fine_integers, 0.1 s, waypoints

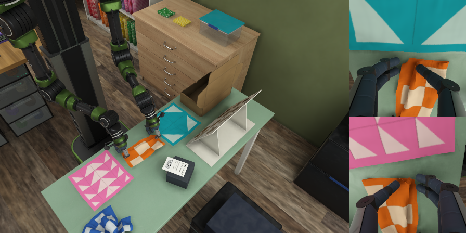R 494 -107 20, 0 0 -100, -100 7 0, 32, tips 0 -25 145, 12 24 147, -12 24 146. L 514 97 21, 1 0 -100, 100 -7 1, 33, tips 0 26 145, 12 -24 147, -12 -25 147. Base. Camera 1191 -434 1204, -45 46 -77, 70 71 2
49443,-10697,1990,-21361,23011,-72,3153,0,-2475,14529,1151,2385,14650,-1152,2390,14640,51393,9672,2088,22928,21412,62,3297,0,2575,14533,1152,-2410,14687,-1151,-2455,14698,0,0,0

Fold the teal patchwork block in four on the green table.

49238,-10823,4350,-21359,23008,-68,3641,0,-2688,14551,1151,2651,14672,-1152,2671,14665,51077,9732,4197,22931,21413,65,3608,0,2673,14533,1151,-2605,14687,-1151,-2541,14694,23,22,1
